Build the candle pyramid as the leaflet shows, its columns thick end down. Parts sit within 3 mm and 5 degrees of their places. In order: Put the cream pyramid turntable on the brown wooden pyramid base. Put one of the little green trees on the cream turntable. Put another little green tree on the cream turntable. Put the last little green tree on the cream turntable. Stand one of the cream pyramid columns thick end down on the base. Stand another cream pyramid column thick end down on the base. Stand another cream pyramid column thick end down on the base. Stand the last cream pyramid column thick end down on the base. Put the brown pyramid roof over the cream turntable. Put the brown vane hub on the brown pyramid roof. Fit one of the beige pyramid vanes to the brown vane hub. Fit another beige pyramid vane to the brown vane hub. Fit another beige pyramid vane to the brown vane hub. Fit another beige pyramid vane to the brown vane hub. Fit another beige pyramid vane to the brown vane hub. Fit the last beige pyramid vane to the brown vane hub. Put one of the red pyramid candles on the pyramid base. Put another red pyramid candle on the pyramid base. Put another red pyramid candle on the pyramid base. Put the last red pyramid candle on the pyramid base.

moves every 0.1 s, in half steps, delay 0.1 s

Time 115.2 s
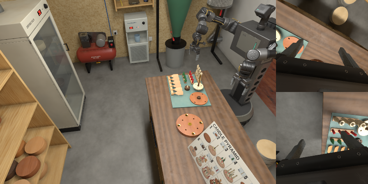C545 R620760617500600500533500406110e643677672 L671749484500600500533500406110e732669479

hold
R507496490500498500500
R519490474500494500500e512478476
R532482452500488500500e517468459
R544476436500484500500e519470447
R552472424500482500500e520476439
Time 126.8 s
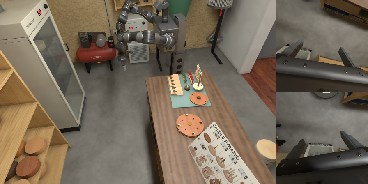C545 R437748683500600500540500408110e460667740 L448749579500600500516500401110e506669563

B504499500
B505499500
B506499500
B507499501
B507499501
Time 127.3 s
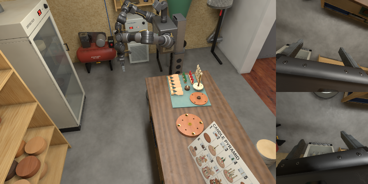C545 R434749683500600500540500408110e458667740 L445749578500600500515500401110e504669563

B508499501
B509499501
B510499501
B510499501
B510499501
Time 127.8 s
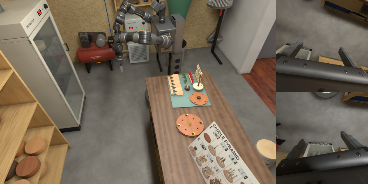C545 R429749682500600500540500408110e453667739 L440749578500600500515500401110e500669562

B511499501
B511499501
B511499501
B511499501
B511499501
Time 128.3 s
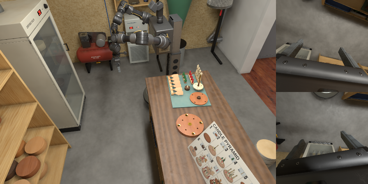C545 R423749681500600500540500408110e448667738 L434749577500600500515500401110e494669561

B511499502
B511499502
B511499501
B510499501
B510499502
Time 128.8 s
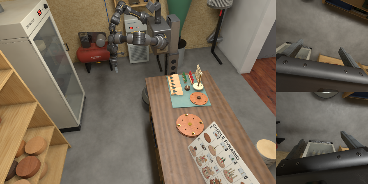C545 R418749681500600500540500408110e442667738 L428749576500600500515500401110e488669560

B510499502
B509499502
B508499502
B507499501
B506499501
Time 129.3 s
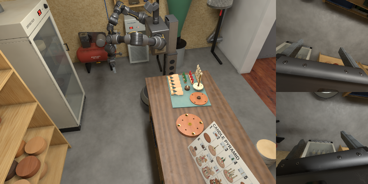C545 R413749680500600500540500408110e437667737 L424749575500600500515500401110e483669560

B506499501
B506499500
B505499498
B504499497
B504499497
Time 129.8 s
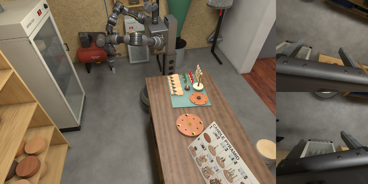C545 R411749679500600500541500409110e435667736 L423749574500600500516500401110e482669559

hold
hold
hold
hold
hold
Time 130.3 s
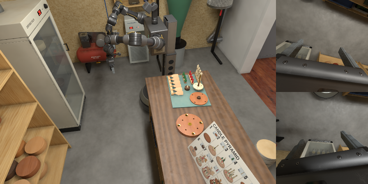C545 R410749679500600500540500409110e434667736 L421749574500600500516500401110e481669559

hold
hold
B500500500
hold
hold
hold
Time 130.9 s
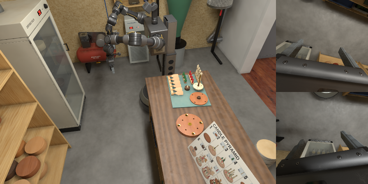C545 R410749679500600500540500408110e434667736 L421749575500600500516500401110e480669559

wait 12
B500500493
B500500481
B501500465
R501500504 L499498504 B502500449
R500500506 L498498506 B504500433
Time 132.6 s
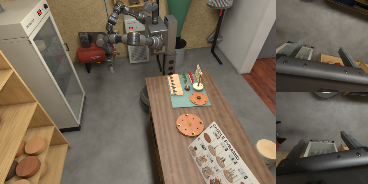C545 R411749685500600500536500407110e436667739 L418749580500600500511500401110e477669561

B508501418
L486504510 B503502423
L492504504 B498502424
B495501422
B495501422
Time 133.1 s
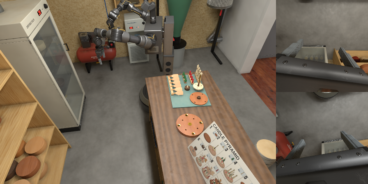C545 R411750722501600500509500400110e451667765 L389750619501600500484500401110e444669583

B495501427
B497501433
B499501441
B500501451
L504498495 B500501462
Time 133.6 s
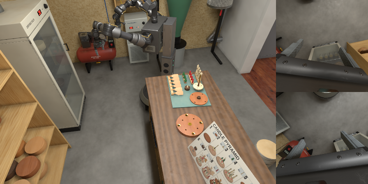C545 R426749751500600500485500401110e474667785 L378749657500600500460500408110e422669610

B500501477
R499498496 L501500496
L498502493 B502501501
B505501508
L499500497 B509501513
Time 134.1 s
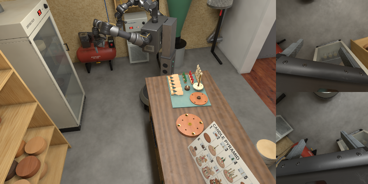C545 R429749757500600500480500402110e482667789 L377749665500600500455500411110e416669619

B512501518
B515501522
R498502499 B519501527
R499500497 L501500498 B523501532
B526501537
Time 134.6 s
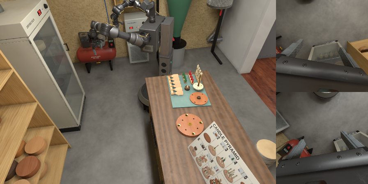C545 R416749750500600500488500401110e468667787 L373749654500600500463500407110e416669612

L499502497 B528501540
B532502546
B534502551
R499500497 B538502556
B540502558
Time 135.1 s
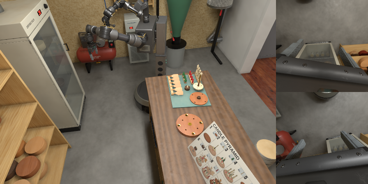C545 R392749733500600500506500400110e437667779 L366749631500600500480500402110e416669597

L499500497 B543503564
B545503568
B546503570
L503500499 B549504574
R501500498 B551504577
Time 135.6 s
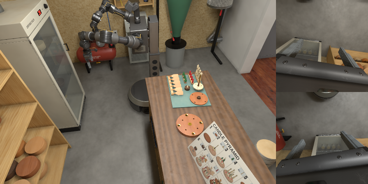C545 R363749703500600500530500405110e397667760 L364749598500600500505500400110e420669578

B553504578
B554504580
B555505584
B555505584
L503500497 B556505584
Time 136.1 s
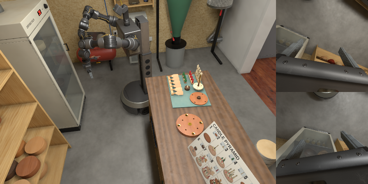C545 R340749657500600500558500418110e356667722 L372749557500600500535500406110e432669556

B556505584
B557505586
B558505586
B558505586
R501500496 B556505584
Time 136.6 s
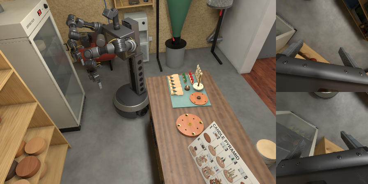C545 R332749604500600500581500441110e326667670 L394749519500600500563500423110e451669537

B556505584
B556505583
B555504582
B554504579
B552504576
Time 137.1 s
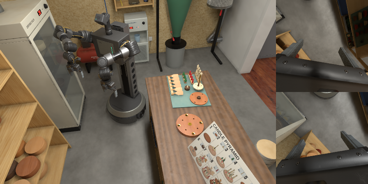C545 R341749552500600500595500469110e314667612 L426749491500600500584500446110e475669526

B551504577
B548504572
R501498503 B547503569
B545503565
L497500501 B542503562
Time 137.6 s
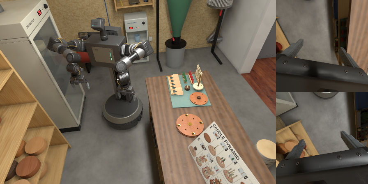C545 R362749510500600500600500497110e319667560 L461749476500600500596500472110e499669522

B540502559
B538502554
L500498500 B534502549
B531502546
B528501540
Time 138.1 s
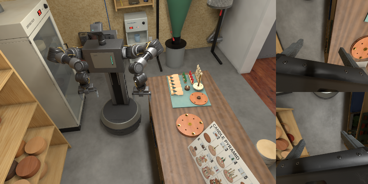C545 R385749483500600500598500519110e334667522 L490749471500600500600500493110e517669525

R497500501 B525501534
B522501531
R497500501 L498500499 B519501526
B515500521
B512500517
